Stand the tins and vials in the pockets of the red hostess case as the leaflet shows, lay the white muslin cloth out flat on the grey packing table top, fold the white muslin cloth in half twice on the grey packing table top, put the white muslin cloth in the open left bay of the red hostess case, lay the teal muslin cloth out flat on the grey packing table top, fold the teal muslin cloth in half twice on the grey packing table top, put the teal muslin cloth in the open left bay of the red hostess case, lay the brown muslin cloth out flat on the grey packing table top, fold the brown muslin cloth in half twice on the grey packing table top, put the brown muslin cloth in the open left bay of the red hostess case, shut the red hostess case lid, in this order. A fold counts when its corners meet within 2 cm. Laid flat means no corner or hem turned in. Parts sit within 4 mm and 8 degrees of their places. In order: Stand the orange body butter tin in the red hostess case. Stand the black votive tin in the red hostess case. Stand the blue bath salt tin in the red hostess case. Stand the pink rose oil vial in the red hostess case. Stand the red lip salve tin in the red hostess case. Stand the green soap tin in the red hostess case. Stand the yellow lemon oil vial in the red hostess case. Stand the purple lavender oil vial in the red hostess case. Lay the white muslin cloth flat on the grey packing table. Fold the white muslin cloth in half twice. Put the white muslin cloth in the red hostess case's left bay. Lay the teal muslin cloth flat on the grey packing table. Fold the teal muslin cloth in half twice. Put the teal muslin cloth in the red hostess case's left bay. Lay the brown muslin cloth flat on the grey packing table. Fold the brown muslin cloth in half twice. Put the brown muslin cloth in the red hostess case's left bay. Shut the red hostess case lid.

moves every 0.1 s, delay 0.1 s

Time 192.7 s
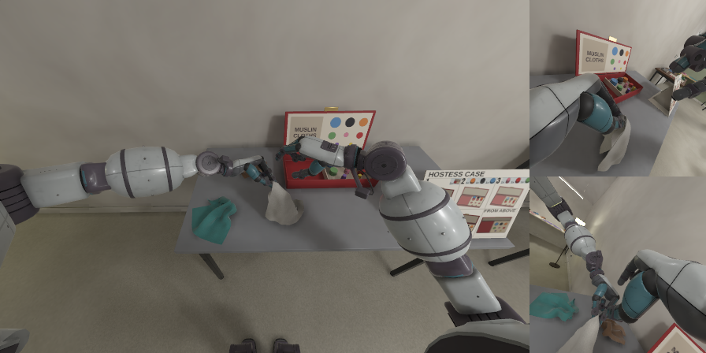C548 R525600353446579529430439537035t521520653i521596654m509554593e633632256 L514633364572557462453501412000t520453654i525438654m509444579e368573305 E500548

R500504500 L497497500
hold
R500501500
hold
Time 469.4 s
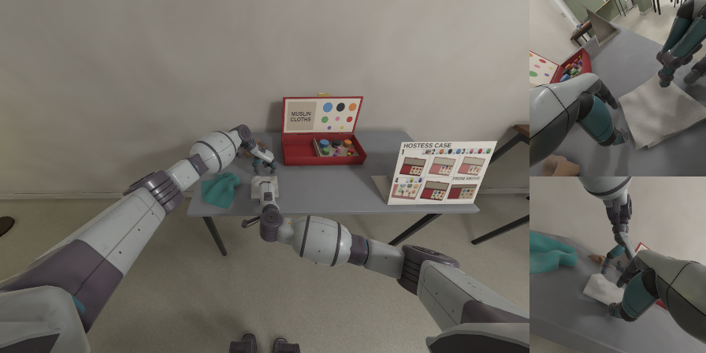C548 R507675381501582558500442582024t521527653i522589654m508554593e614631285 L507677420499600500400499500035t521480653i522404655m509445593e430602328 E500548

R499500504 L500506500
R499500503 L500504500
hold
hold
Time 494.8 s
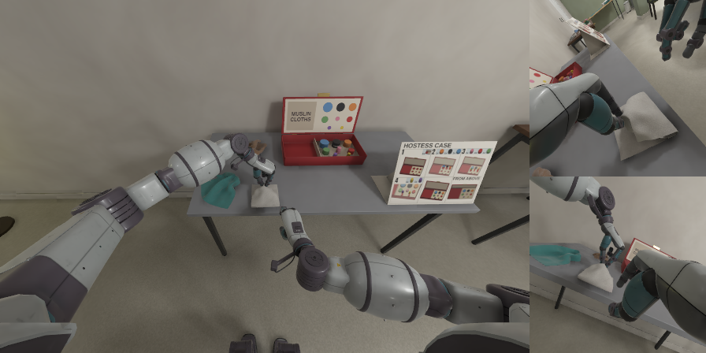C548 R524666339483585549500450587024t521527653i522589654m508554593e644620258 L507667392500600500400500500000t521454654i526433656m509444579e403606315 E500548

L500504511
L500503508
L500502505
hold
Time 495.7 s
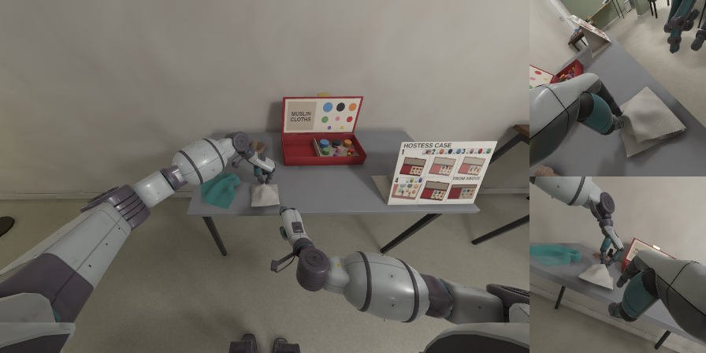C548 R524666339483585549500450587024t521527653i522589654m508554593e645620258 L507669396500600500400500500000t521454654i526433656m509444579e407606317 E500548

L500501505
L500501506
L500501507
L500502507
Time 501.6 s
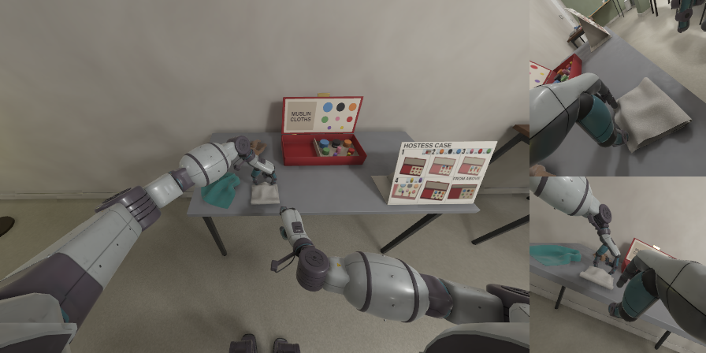C548 R524666339483585549500450587024t521527653i522589654m508554593e645620258 L507678401500600500400500500038t521482653i522402655m509446593e413608318 E500548

L500495500
L500491500e496494503
L500487500
L500483500
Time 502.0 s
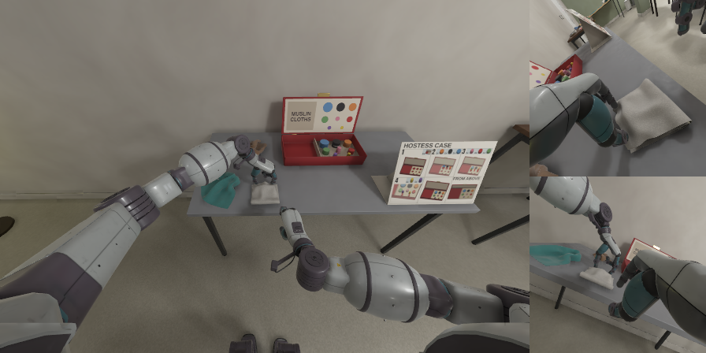C548 R524666339483585549500450587024t521527653i522589654m508554593e644620258 L507676401500600500400500500038t521482653i522402655m509446593e412607319 E500548

L500482499
L500484500
L500492500
hold
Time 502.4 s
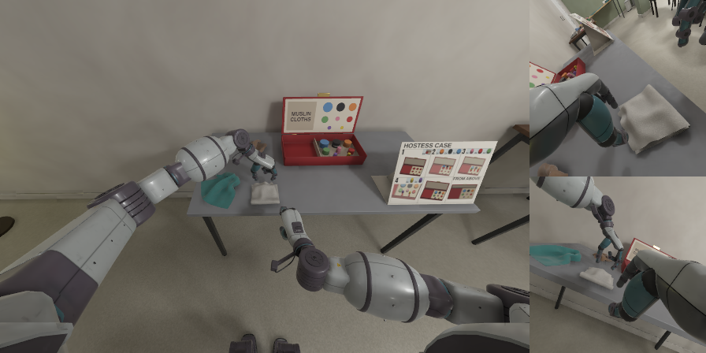C548 R524666339483585549500450587024t521527653i522589654m508554593e645620258 L507668401499600500400499500038t521482653i522402655m509446593e410604320 E500548

hold
hold
L498505500
L496511499
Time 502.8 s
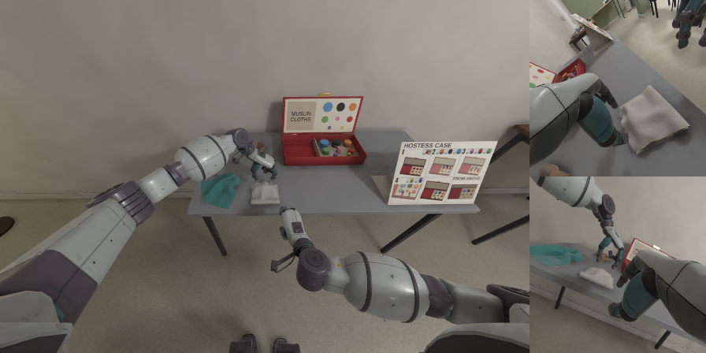C548 R524666339483585549500450587024t521527653i522589654m508554593e645620258 L507668401500600500400500500038t521482653i522402655m509446593e410604319 E500548

L495516499
L495517499
L496517499
L498515499
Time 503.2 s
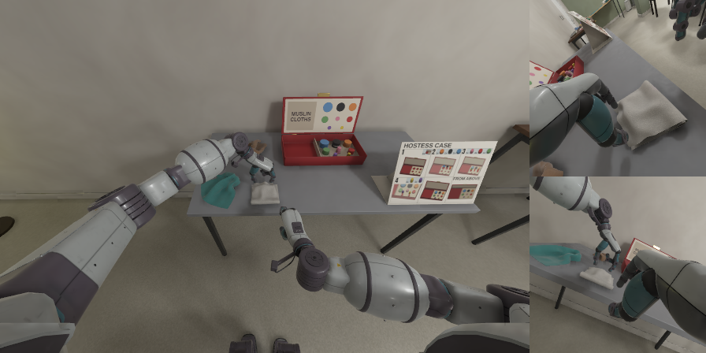C548 R524666339483585549500450587024t521527653i522589654m508554593e645620258 L505674401500600500400500500038t521482653i522402655m509446593e410607318 E500548

L499511500
L500508500
L500506500
L500504500
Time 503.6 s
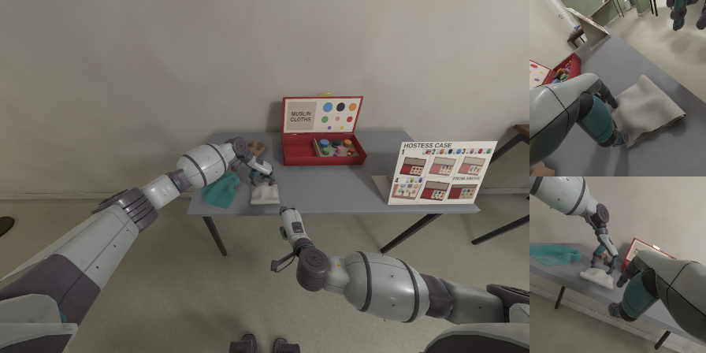C548 R524666339483585549500450587024t521527653i522589654m508554593e645620258 L504679401500600500400500500038t521482653i522402655m509446593e411609317 E500548

L499504500
hold
hold
hold
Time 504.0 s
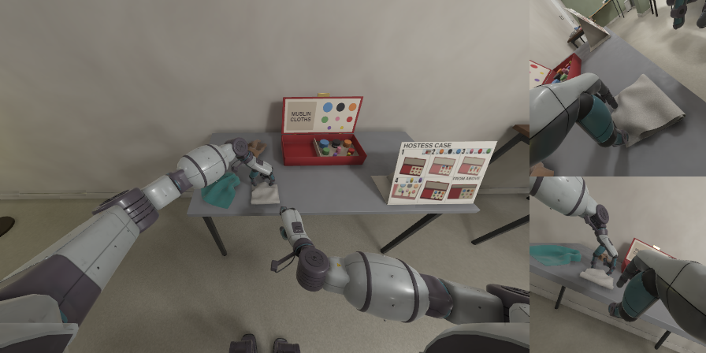C548 R524666339483585549500450587024t521527653i522589654m508554593e645620258 L504679401500600500400500500038t521482653i522402655m509446593e412609317 E500548

L501503500i500499500
L503503500t501505500i500495500
L504503500t501509500i500490500
L504503500t500512500i499486500
L504503500t500512499i499486499
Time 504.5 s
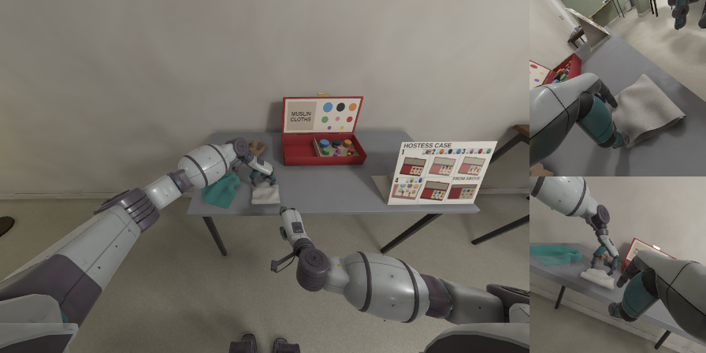C548 R524666339483585549500450587024t521527653i522589654m508554593e645620258 L505679401500600500400500500043t522486653i522400655m509446593e412609317 E500548

L503503500i500489499
L503503500t500501500
Lt500497500
Lt500496501i500500501
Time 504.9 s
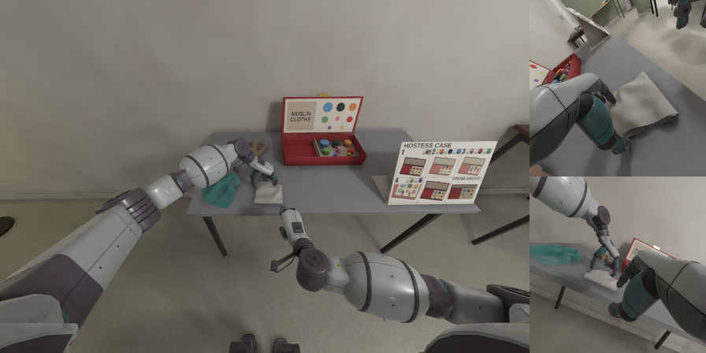C548 R524666339483585549500450587024t521527653i522589654m508554593e645620258 L507680401500600500400500500060t522496653i521386654m509446593e413609318 E500548

Li500501501
Li500503500
Lt500499500i501503500
Li501504501
Li501505501
L500501499
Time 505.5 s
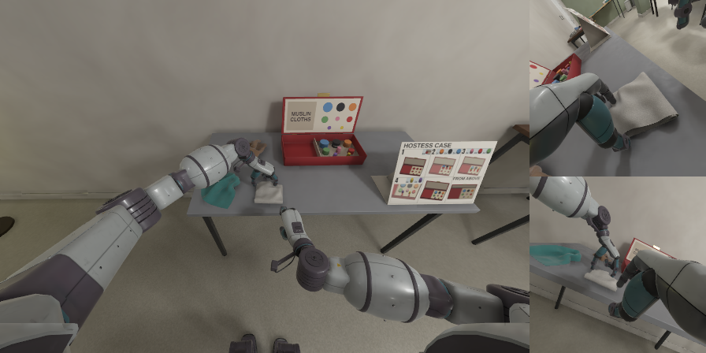C548 R524666339483585549500450587024t521527653i522589654m508554593e644620258 L507680401500600500400500500055t522492653i521388655m509446593e413609318 E500548

L500500499i500505500
L500497500i500505500e498495503
L500493501
L500488502
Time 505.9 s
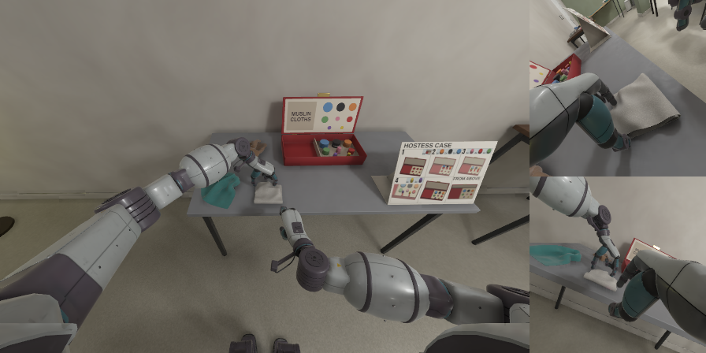C548 R524666338483585549500450587024t521527653i522589654m508554593e645620258 L507679401500600500400500500052t522492653i521393655m509446593e413609318 E500548

L500484504i500499500
L500481507i500498500
L500480511
L500482514
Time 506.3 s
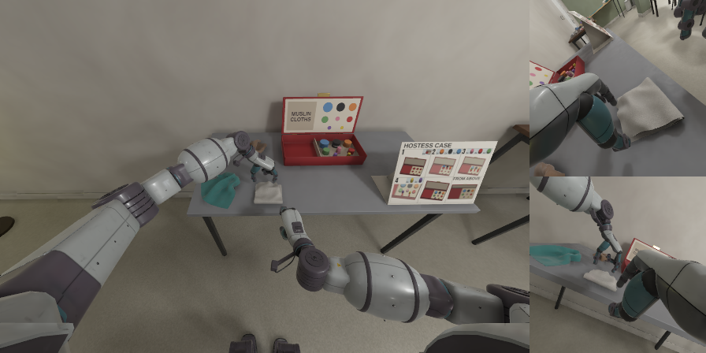C548 R524665339483585549500450587024t521527653i522589654m508554593e645620258 L507671403500600500400500500053t522492653i522393655m509446593e412606320 E500548

L500486514
L500492511
L500496506
hold
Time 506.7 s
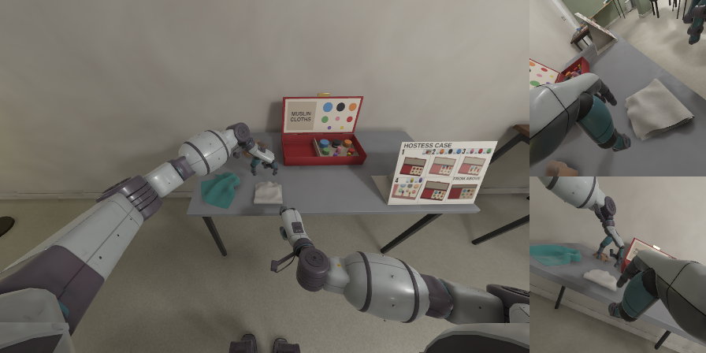C548 R524666339483585549500450587024t521527653i522589654m508554593e644620258 L507666408500600500400500500053t522492653i522392655m509446593e415602323 E500548

hold
hold
hold
R498499504498501499500t500495500i499504500 L495498500500499499500
R495499509496501499500t500492500i499508500 L489495499499498498500
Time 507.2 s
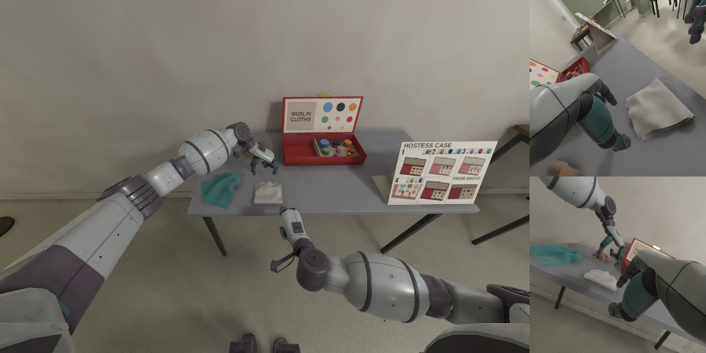C548 R524665339483585549500450587024t521527653i522589654m508554593e645620258 L507666408500600500400500500053t522492653i522392655m509446593e415602323 E500548

R492497515493501498500t500489500i499510500 L481492499499497497500
R489497520489502497500t500489500i500511500e485502528 L476490497499496496500e476498490
R487497526487502496500t500490500i500509500e480501536 L470489495498494495500
R486498530486501495500e477500539 L466490493498493493500
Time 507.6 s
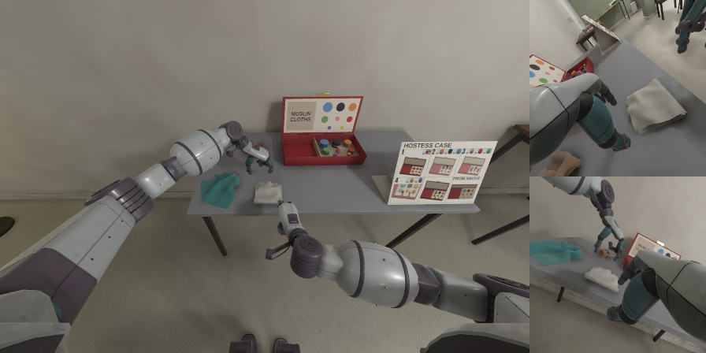C548 R522665343485589543500457590038t521518653i521598654m508554593e640621266 L501663408503600499400503497053t522492653i522392655m509446593e408602320 E500548

R488499531485501495500e476498540 L464493491498493492500
R489499531484501496500e476496539 L463493490498493492500
R490499531484501496500e476494538 L464493488498493492500
R491501532485501496500e476493536 L465494486498493492500
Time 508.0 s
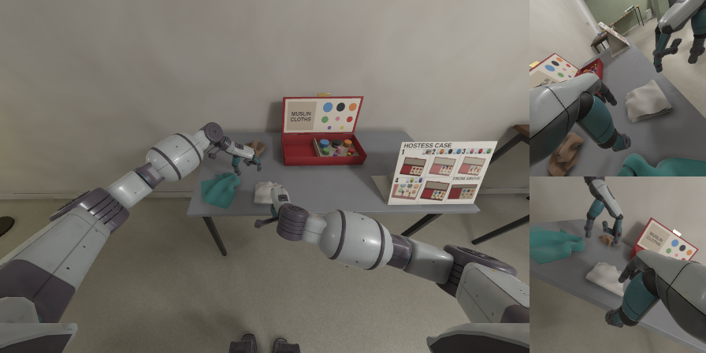C548 R516665357493598520500480598049t521510653i521605654m508554593e630621282 L485659404514599498402513485053t522492653i522392655m509446593e393603311 E500548

R492504533485500495500e474492535 L465496485498493492500
R492505534486500496500e473493532 L466497484498493491500
R493510530490500497500e477496523 L471499485498494492500
R495516522495500498500e484500513 L476501487498495494500
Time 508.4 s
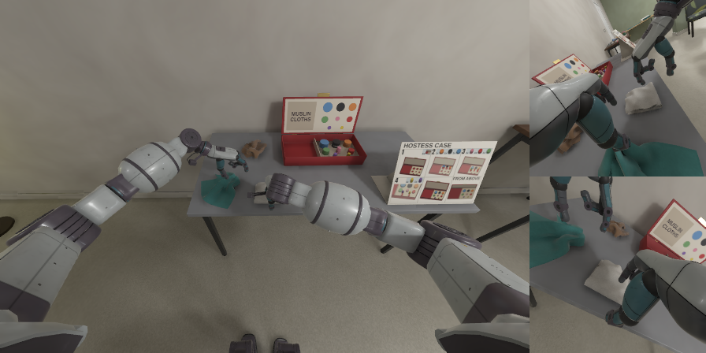C548 R513667370499600498500502600049t521510653i521605654m508554593e619618297 L471656398526597497407525474053t522492653i522392655m509446593e380605298 E500548

R498516513 L484500491499496495500
R499513506 L490499493499497496500
R500508502 L495500496
L498500499
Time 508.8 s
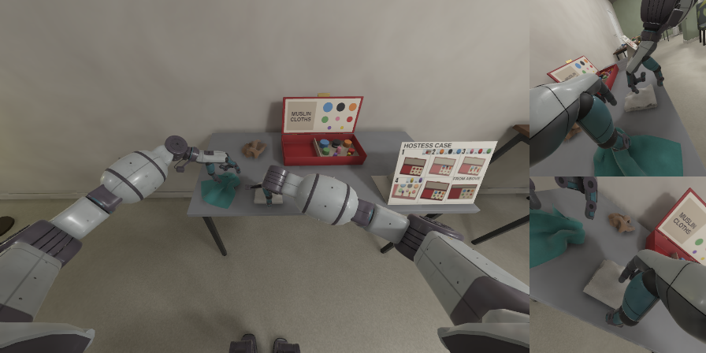C548 R511673376501600493500507600049t521510653i521605654m508554593e614618300 L464656394534594497411531468053t522492653i522392655m509446593e374606289 E500548

R500500500
hold
hold
hold
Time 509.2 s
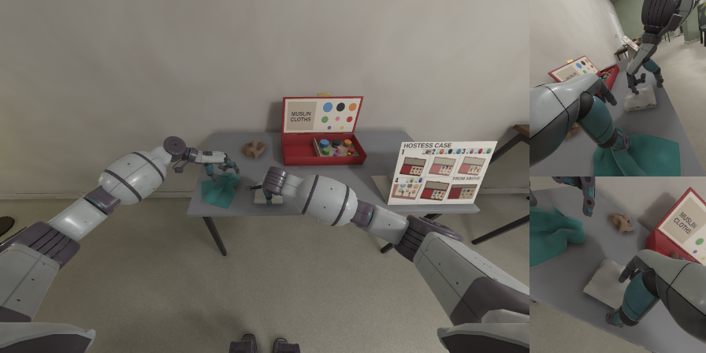C548 R511674376500600494500506600049t521510653i521605654m508554593e614618300 L463656393534594497411531467053t522492653i522392655m509446593e373606289 E500548

R500506500
R500511501
R500512501
R500509501
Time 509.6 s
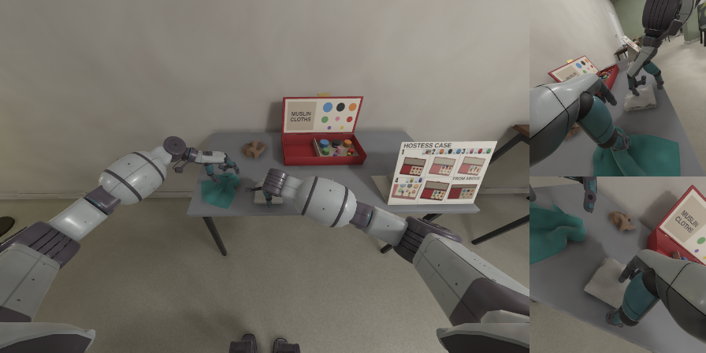C548 R511677377500600494500506600049t521510653i521605654m508554593e614619300 L463656393534594497411531467053t522492653i522392655m509446593e373606289 E500548

R500506500
R500504499
hold
R500501500
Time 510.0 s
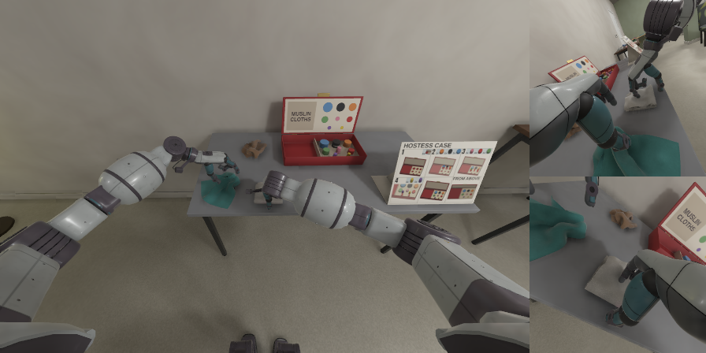C548 R511679377500600494500506600049t521510653i521606654m508554593e613620299 L463656393534594497411531467053t522492653i522392655m509446593e373606289 E500548

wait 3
R500500498
R500500495
R500501492
R500501490
